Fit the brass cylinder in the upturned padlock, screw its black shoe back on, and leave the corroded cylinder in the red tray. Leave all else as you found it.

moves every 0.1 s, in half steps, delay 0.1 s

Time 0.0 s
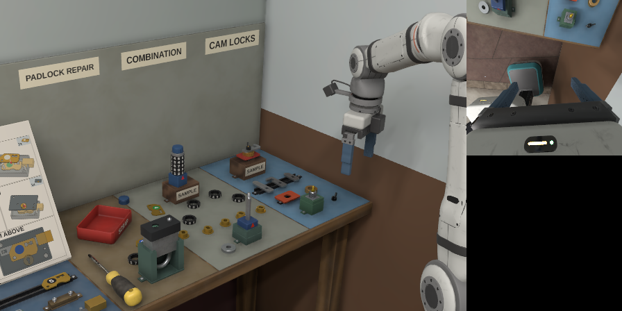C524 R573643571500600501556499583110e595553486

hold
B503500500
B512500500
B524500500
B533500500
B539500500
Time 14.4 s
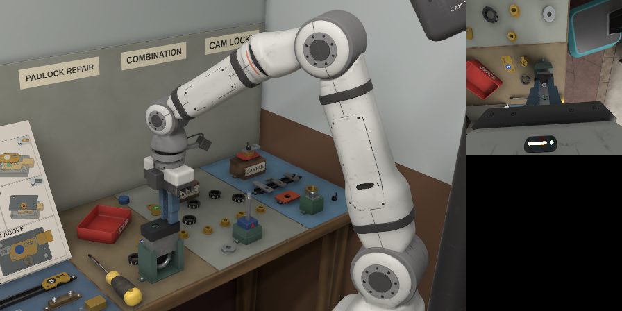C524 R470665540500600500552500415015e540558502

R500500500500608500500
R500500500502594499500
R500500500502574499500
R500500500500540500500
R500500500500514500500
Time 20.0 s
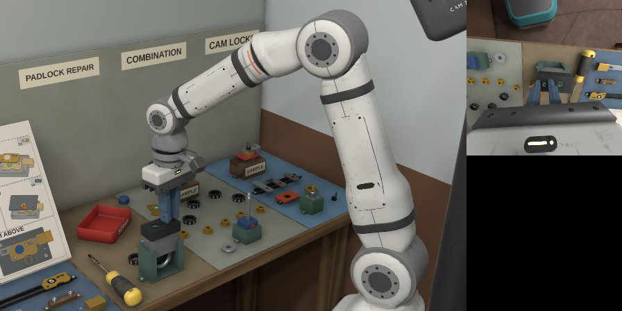C524 R470664540500600501437500422015e541558502

R500500500500542500500
R500500500500570500500
R500500500500594500500
R500500500500606500500
R500500500500610500500
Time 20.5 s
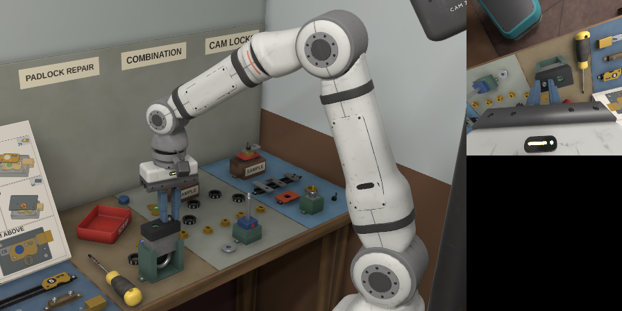C524 R470665540500600500408500461015e541558502

R502500499500610500500
R500500500499610498500
R500498500499612498500
R500500500502612499500
R502500499502610499500
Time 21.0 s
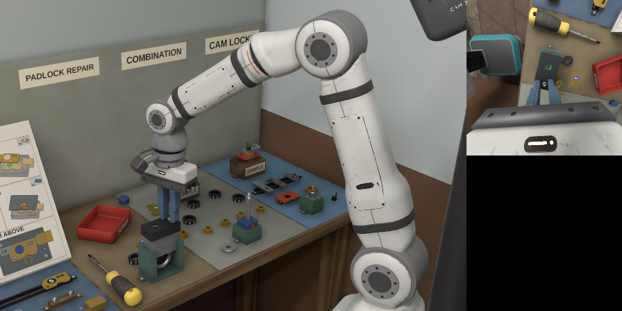C524 R470665541500600500427500568015e541558502

R500500500500610500500
R500500500500610500500
R500500500500610500500
R500498500500610500500
R500498500500610500500
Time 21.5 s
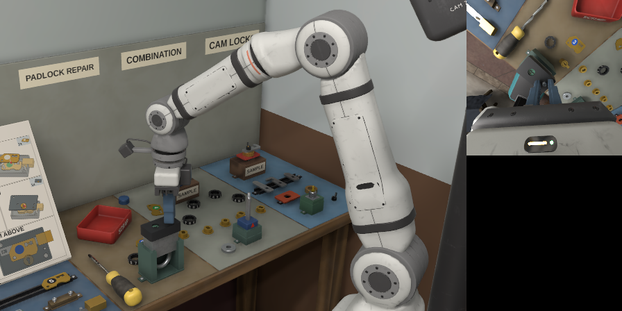C524 R470665540500600500521500598015e541558502

R500500500500610500500
R500500500500610500500
R500500500499610498500
R500500500499610498500
R500500500502610499500
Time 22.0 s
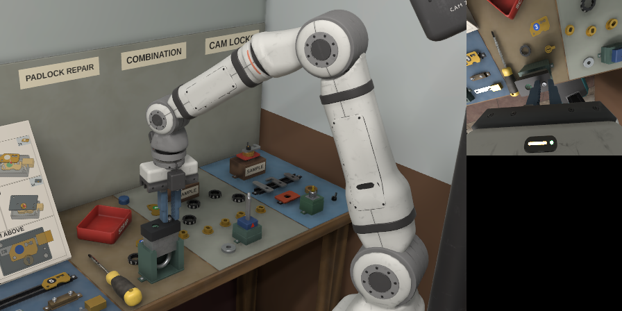C524 R470665540500600500595500532015e541558502

R502500499502610499500
R502500499500610500500
R500500500500612500500
R500498500500612500500
R500498500500610500500
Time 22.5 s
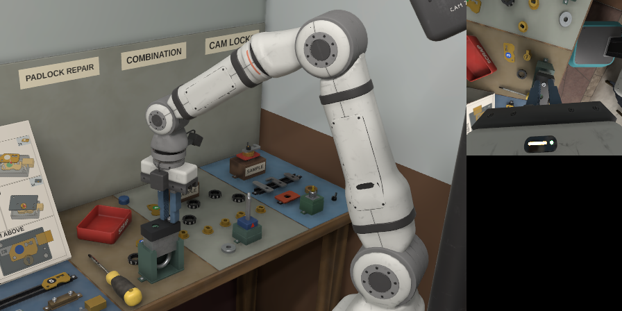C524 R470665540500600500575500434015e541558502

R500500500502610499500
R500500500502610499500
R500500500500600500500
R501500502500584500500
R500500500500558500500
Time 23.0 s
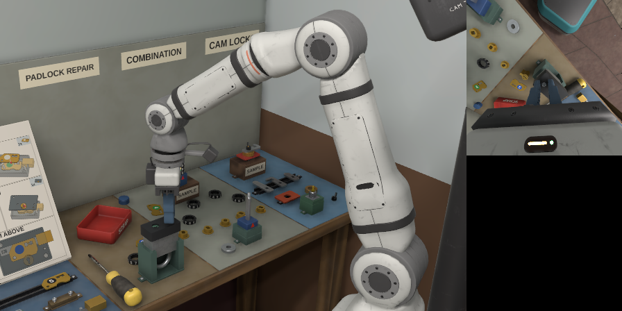C524 R470665540500600500495500400015e541558502

R500500500500526500500
hold
hold
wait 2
R500498500500500500485
hold
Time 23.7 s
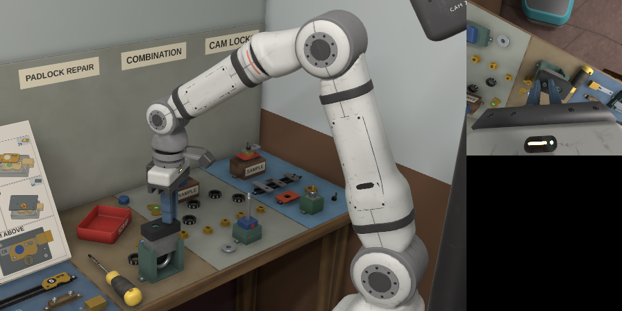C524 R470665541500600500469500405015e541558502

hold
hold
hold
hold
R500500500500496500500
R500500500500472500500
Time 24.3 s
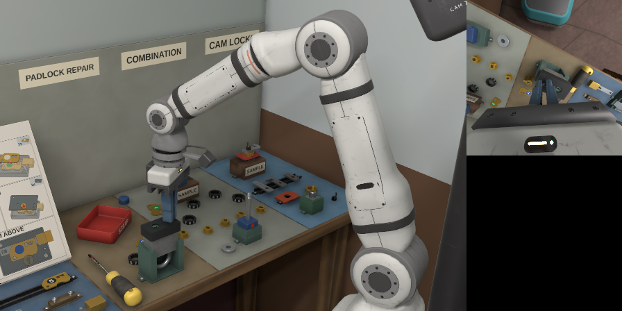C524 R470665541500600500469500405008e541558502

R499500498500442500500
R499500498500416500500
R500500500500398500500
R500500500500392500500
R500500500500390500500
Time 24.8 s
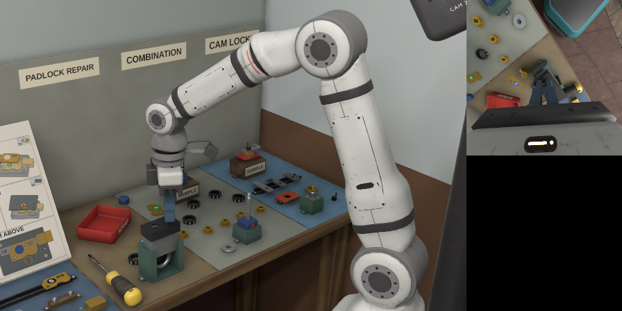C524 R470665541500600500538500407008e541558502

R500500500498390501500
R502500499498390501500
R502500499500390500500
R502500499500390500500
R500500500498390501500
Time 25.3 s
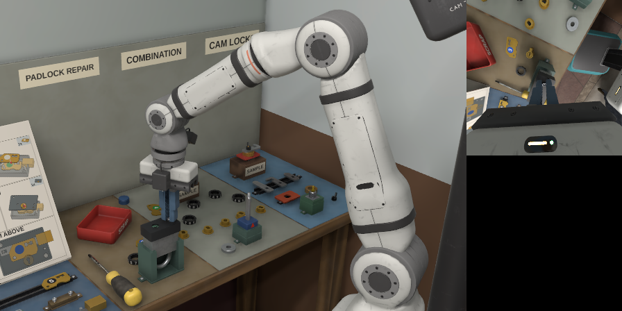C524 R470664541500600500597500475008e541558502

R500500500498390501500
R502500499500390500500
R502500499500388500500
R502500499500388500500
R502500499500390500500
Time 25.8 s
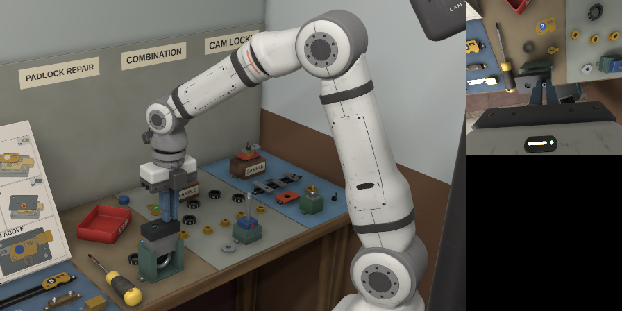C524 R470664541500600500563500578008e541558502

R502500499500390500500
R502500499500390500500
R502500499500390500500
R503500500500390500500
R503500500500390500500
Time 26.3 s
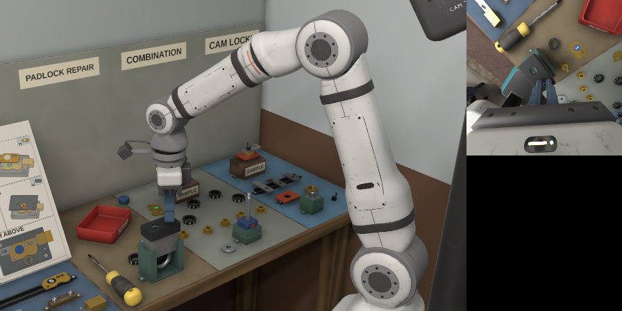C524 R470664540500600500465499594007e541558502

R501500502500390500500
R500500500500390500500
R500500500500390500500
R500500500500388500500
R500500500500388500500
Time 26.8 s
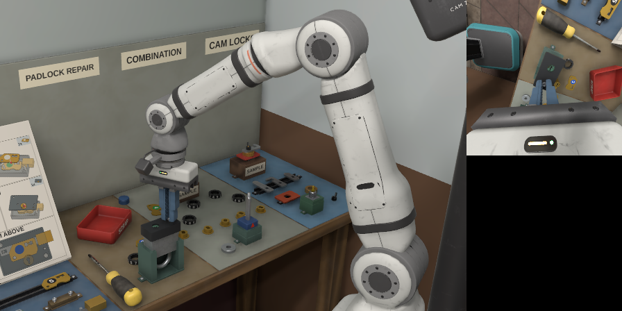C524 R470664540500600500404500528007e541558502

R500500500500390500500
R500500500500394500500
R500500500500408500500
R500502500500428500500
R500502500500458500500
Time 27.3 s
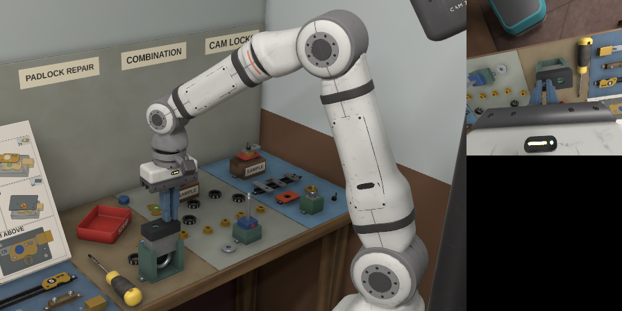C524 R470664540500600501428500431007e541558502

hold
hold
hold
R500502500500500500510
R500502500500500500507
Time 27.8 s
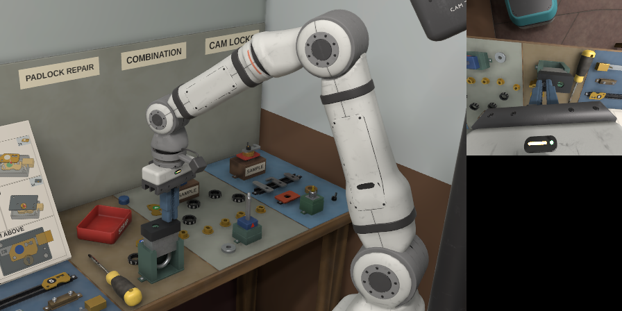C524 R470664540500600501438500422007e541558502

hold
hold
R500498500500516500500
R500498500500544500500
R500498500500572500500
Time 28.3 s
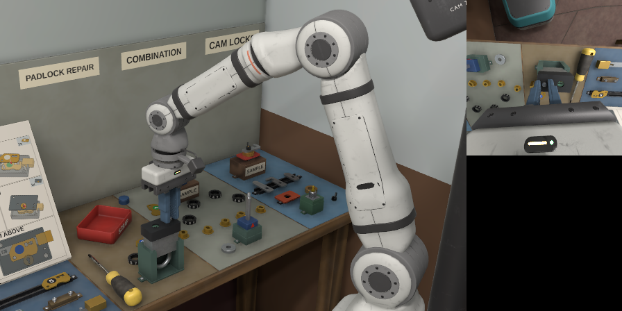C524 R470664540500600501431500428014e541558502

R500498500500594500500
R500498500500606500500
R500500500500610500500
R500500500500610500500
R500500500500610500500
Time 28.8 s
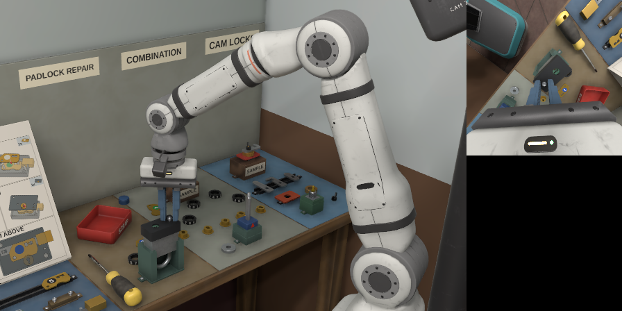C524 R470664540500600500401500512014e541558502

R500500500500610500500
R500500500499610498500
R500500500499612498500
R500500500500612500500
R500500500502610499500
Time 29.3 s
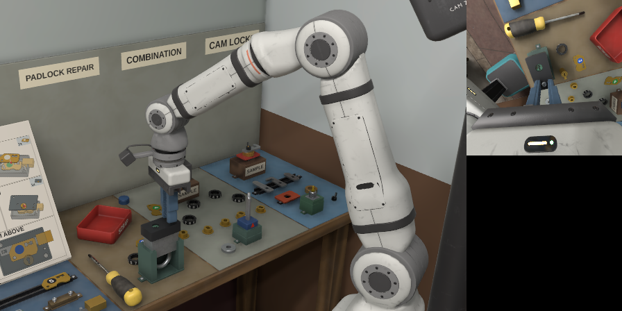C524 R470664541500600500460500592014e541558502

R500500500502610499500
R500500500500610500500
R502500499500610500500
R502498499500610500500
R500500500500610500500
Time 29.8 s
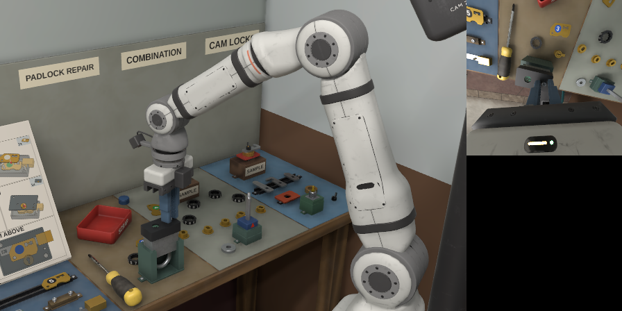C524 R470664540500600500567500575014e541558502

R500500500500610500500
R500500500500610500500
R500500500500610500500
R500500500500610500500
R500500500500610500500
